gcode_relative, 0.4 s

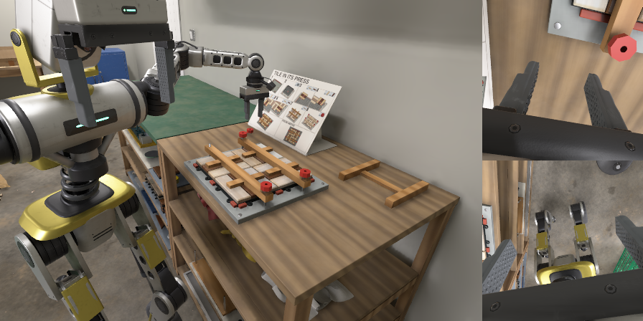R 394 -87 1258, 0 0 -100, 0 -100 0, 110. L 126 648 991, 1 0 -100, -42 -91 0, 52. Base. Camera 712 -301 1364, -50 73 -46, 82 57 2

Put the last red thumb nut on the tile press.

T2 G91 G1 X-65.9 Y88.0 Z-11.3 A-0.2 B0.1 C43.9 S51.5
